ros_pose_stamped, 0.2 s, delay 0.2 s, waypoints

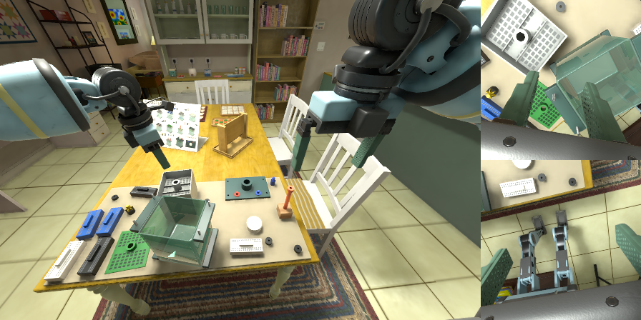R 388 -191 430, 0 0 -100, 0 -100 0, 110. L 562 189 324, 7 -12 -99, -85 -53 0, 46. Base. Camera 172 -7 619, 78 -7 -62, -9 -100 0
right_pose: {position: {x: 0.3881, y: -0.1909, z: 0.4303}, orientation: {x: -1.000, y: 0.000, z: 0.000, w: 0.002}}
right_gripper: {position: 0.1100}
left_pose: {position: {x: 0.5618, y: 0.1892, z: 0.3244}, orientation: {x: 0.872, y: -0.484, z: 0.062, w: 0.036}}
left_gripper: {position: 0.0465}
base: {forward: 0.0000, left: 0.0000, turn_left: 0.000}

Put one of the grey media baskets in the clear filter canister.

right_pose: {position: {x: 0.3884, y: -0.1905, z: 0.4292}, orientation: {x: -1.000, y: 0.000, z: 0.000, w: 0.000}}
left_pose: {position: {x: 0.6176, y: 0.2064, z: 0.2508}, orientation: {x: 0.989, y: -0.106, z: 0.103, w: 0.009}}
base: {forward: 0.0002, left: -0.0003, turn_left: 0.000}
